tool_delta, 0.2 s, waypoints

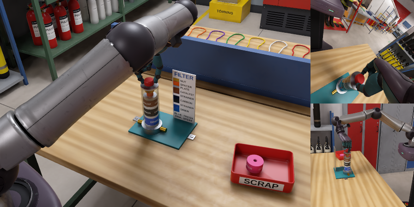R -47 554 898, 0 100 0, -100 0 1, 13, tips 15 27 124, 15 65 125, 7 45 63, -10 43 56, -22 42 51. Base. Camera 762, -3 59 81, 100 5 0

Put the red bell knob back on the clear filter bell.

R500500501500500523487t501521494i503480493m500500500r500500500l500500500 B500500500
